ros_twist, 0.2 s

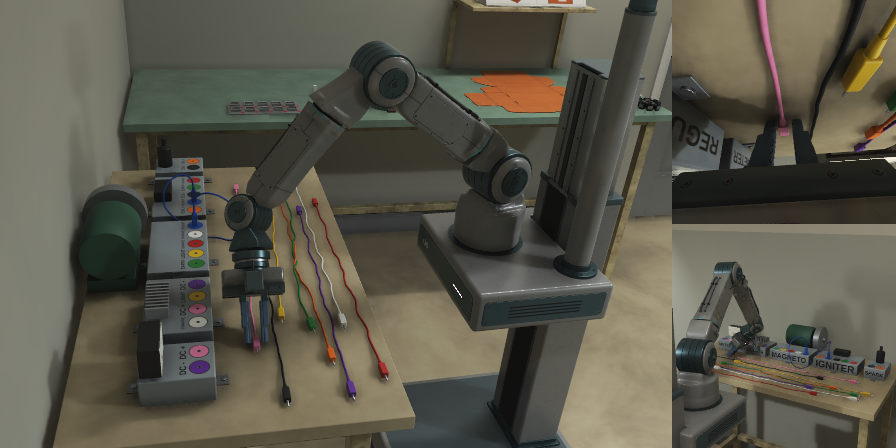R 600 233 816, 2 64 -77, -100 3 0, 19. Base. Camera 715 1209 1580, -22 -85 -48, -97 22 5

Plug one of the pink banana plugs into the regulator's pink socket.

twist: {linear: {x: -0.001, y: 0.001, z: -0.003}, angular: {x: 0.00, y: 0.00, z: 0.00}}
gripper: {position: 0.000}
cmd_vel: {linear: {x: 0.000, y: 0.000}, angular: {z: 0.00}}
